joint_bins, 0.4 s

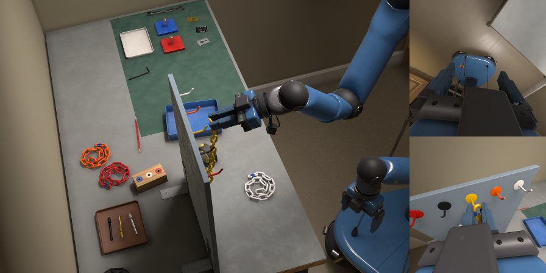R joints 0 28 109 -38 -77 22, 686 -348 474, 72 -60 -35, -62 -78 7, 19. L joints -28 14 98 0 -112 28, 461 9 163, 0 0 -100, 0 -100 0, 94. Torso joints 759. Base. Camera 1322 465 1626, -38 -52 -76, -75 66 -7

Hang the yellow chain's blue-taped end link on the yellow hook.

130 131 115 128 136 133 41 128 128 128 128 128 128 255 128 128 128 128
